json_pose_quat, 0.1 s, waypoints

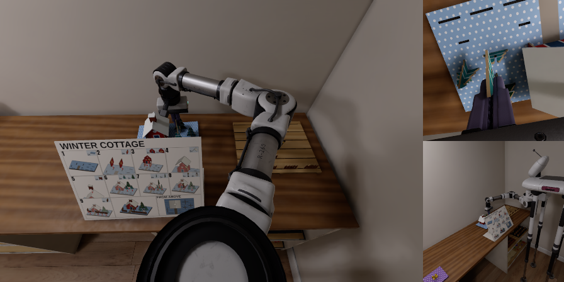R 766 146 115, -1 -1 -100, -9 100 -1, 2. Base. Head 0 53. Camera 244 0 670, 61 0 -80, 0 -100 0
{"arm": {"position": [0.766, 0.146, 0.115], "rotation": [0.003, 0.045, -0.999, 0.003], "gripper": 0.002}, "base": [0.000, 0.000, 0.000], "head": [-0.001, 0.920]}

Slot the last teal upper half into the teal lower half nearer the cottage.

{"arm": {"position": [0.767, 0.151, 0.111], "rotation": [0.001, 0.051, -0.999, 0.001], "gripper": 0.000}, "head": [-0.001, 0.909]}
